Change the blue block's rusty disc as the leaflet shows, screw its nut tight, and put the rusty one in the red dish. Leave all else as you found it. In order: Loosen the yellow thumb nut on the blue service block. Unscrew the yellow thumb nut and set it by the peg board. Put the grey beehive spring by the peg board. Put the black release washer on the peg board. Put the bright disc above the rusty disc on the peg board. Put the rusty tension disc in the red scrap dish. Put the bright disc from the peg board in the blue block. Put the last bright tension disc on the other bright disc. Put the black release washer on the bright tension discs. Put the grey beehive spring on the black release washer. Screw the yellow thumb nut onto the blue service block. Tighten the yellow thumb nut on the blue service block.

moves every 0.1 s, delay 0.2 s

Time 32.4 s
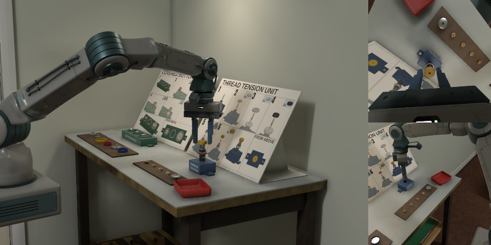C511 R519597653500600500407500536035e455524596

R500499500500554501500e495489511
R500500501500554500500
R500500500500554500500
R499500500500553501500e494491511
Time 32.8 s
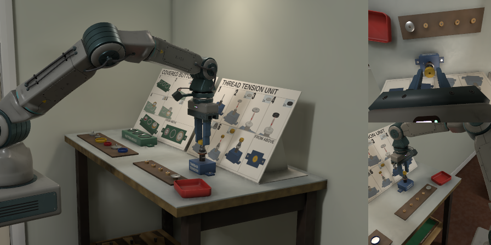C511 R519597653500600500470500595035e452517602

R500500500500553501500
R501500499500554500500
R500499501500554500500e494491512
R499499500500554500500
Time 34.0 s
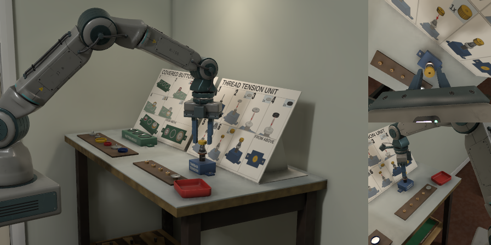C511 R519597653500600500587500450035e445508619

R500500500500510500500
hold
hold
R500500500500499500491
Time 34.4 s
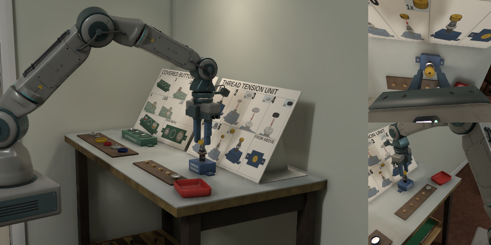C511 R519597653500600500563500423035e444507621

hold
R500500500500500500491
hold
R500500500500495500500
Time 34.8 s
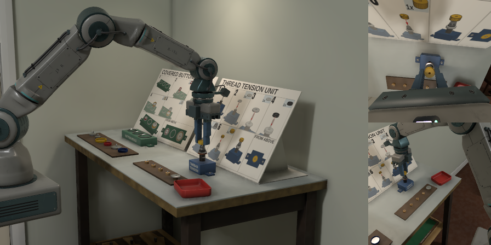C511 R519597653500600500564500423027e444507621

R500500500500476500500e503502491
R500500500500456500500
R500500500500448500500
R500500500500446499500e504505486
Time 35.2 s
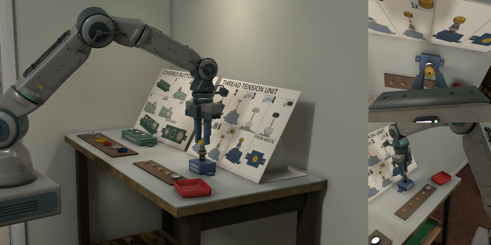C511 R519597653500600500574500433026e444508619

R500500500500446499500
R500500500500446499500
R500499500501446499500e505506485
R500499500501446499500
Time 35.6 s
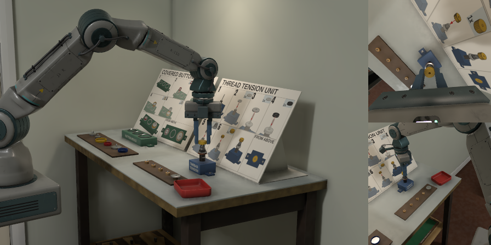C511 R519597653500600500599500515026e447510613

R500499500501446499500
R500499500500446499500e506508485
R500499500500446499500
R500499500501446499500
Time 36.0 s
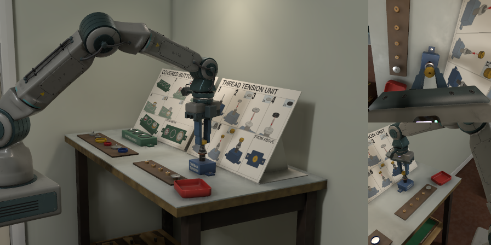C511 R520597653500600500558500581026e449514607

R500499500501446499500e505510486
R500499500500446499500
R500499500500446499500e506512486
R500499500500446499500
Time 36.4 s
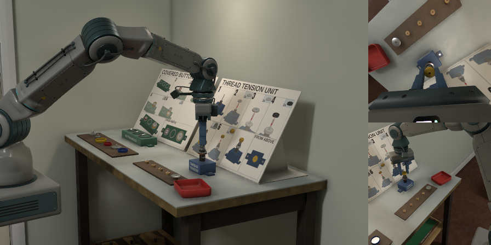C511 R520597653500600500492500600026e451517603

R500499500500446500500
R500499500500447500500e506513488
R500499500500446499500
R500499500500446499500
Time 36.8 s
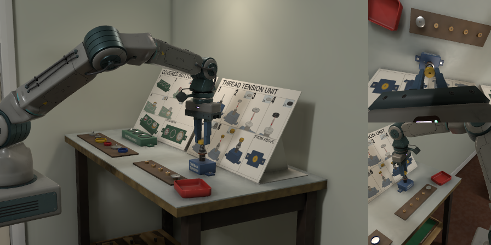C511 R519597653500600500423500564026e454522598

R500499500500446499500e505513490
R500499500501446499500
R500499500501446499500
R500499500500446499500e504513491
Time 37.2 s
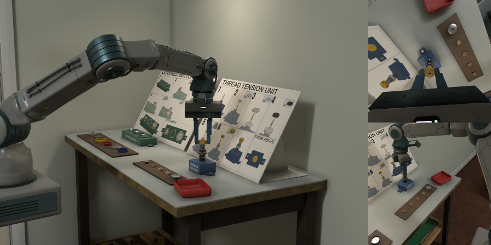C511 R519597653499600500402499480026e457529592

R500499499500446499500
R500499499501446499500e504513492
R500499499501446498500
R500499500501446498500e504513493
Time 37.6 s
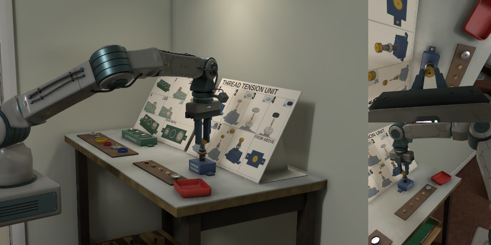C511 R519597653499600499446499416026e459534590

R500499500501446499500
R500499500500446499500e505513495
R500499499500446499500
R500499499500451499500
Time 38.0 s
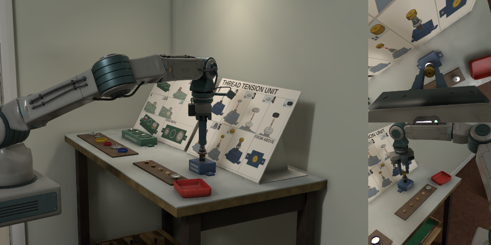C511 R519597653500600500512500401026e460538588

R500497499500471500500
R500497500500490500500
hold
hold
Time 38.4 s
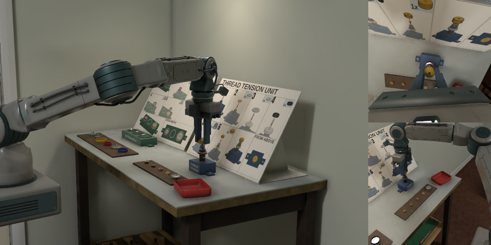C511 R519597653500600500570500428026e462541587

R500500500500500500500
hold
R500498500
R500491500e500500501
R498484501
R490483503500503500500
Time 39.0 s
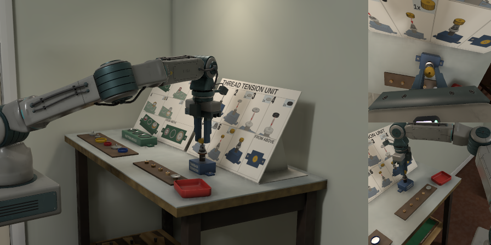C511 R519596653500600500571500429026e462541587

R481486506500507500500
R469494510500511501500
R461503513500515501500
R459511515500517500500e492491492
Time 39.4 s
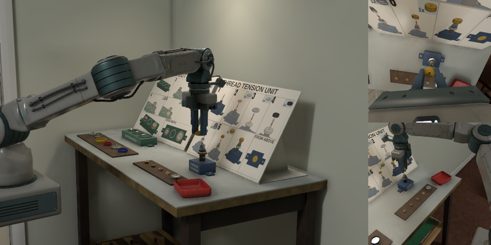C511 R515590654500600500567500426026e460538586

R460516514500517500500
R461519514501517501500
R461520514501517501500
R461520513500517501500e497494501
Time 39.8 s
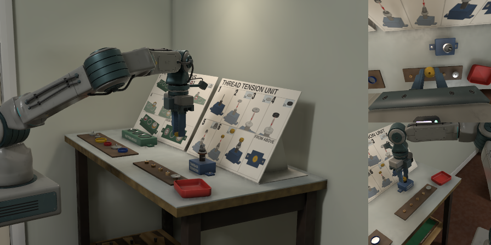C511 R499594660501600500548499412026e456533583

R462520513500516501500
R464520513500512501500
R467520511500507500500
R476516508
